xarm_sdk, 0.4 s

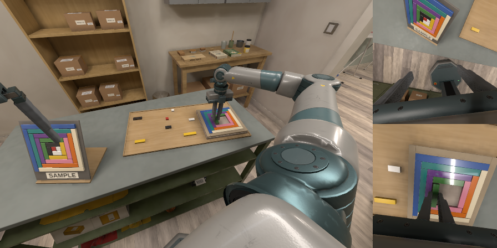R 469 -569 912, -7 4 -100, -48 -88 0, 16. L 494 123 1183, 0 0 -100, 0 -100 0, 128. Base. Head -40 44. Camera 118 -55 1441, 55 -46 -69, -64 -77 0
right.set_servo_cartesian([469.3, -569.0, 912.3, -179.8, 4.5, -28.8])
right.set_gripper_position(109)
left.set_servo_cartesian([494.0, 123.2, 1183.4, -179.9, 0.1, 0.1])
left.set_gripper_position(850)
base.move(0.0, 0.0, 0.0)
head.move(-39.6, 43.8)

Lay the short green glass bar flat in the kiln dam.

right.set_servo_cartesian([471.1, -567.1, 905.6, -180.0, 1.0, -28.8])
right.set_gripper_position(3)
left.set_servo_cartesian([493.8, 123.3, 1183.5, -180.0, 0.1, 0.1])
